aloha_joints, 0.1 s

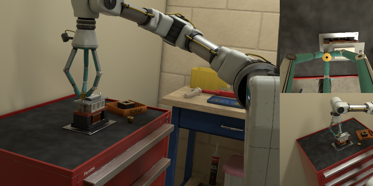R joints 117 42 -89 103 110 -101 -162, 576 -170 126, 0 0 -100, -70 -72 0, 18, tips 0 -15 199, 15 8 198, -13 8 199. Torso joints 293. Base. Camera 154 866 392, 22 -95 -22, -97 -24 7
[2.044, 0.727, -1.557, 1.802, 1.917, -1.764, -2.830, 0.11, 0.000, -0.015, 0.199, 0.015, 0.008, 0.198, -0.013, 0.008, 0.199, 0.293, 0.000, 0.000, 0.000]

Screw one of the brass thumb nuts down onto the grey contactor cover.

[2.043, 0.728, -1.557, 1.804, 1.916, -1.763, -2.829, 0.02, 0.001, -0.003, 0.196, -0.002, -0.002, 0.192, 0.002, -0.001, 0.193, 0.294, 0.000, 0.000, 0.000]
